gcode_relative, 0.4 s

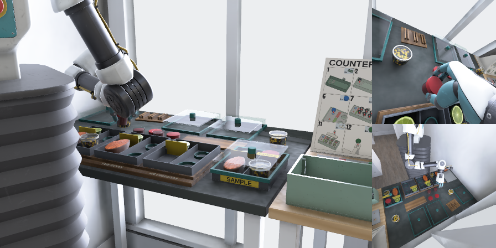R 299 -448 73, 1 0 -100, 1 -100 0, 29, tips 16 25 124, 24 70 125, 3 67 124, -10 43 56, -22 41 51. Base. Camera -942 86 439, 81 -51 -28, -54 -84 -2

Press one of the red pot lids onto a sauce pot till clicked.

G91 G1 X-19.0 Y23.8 Z21.1 A0.1 B0.0 C6.9 S13.5
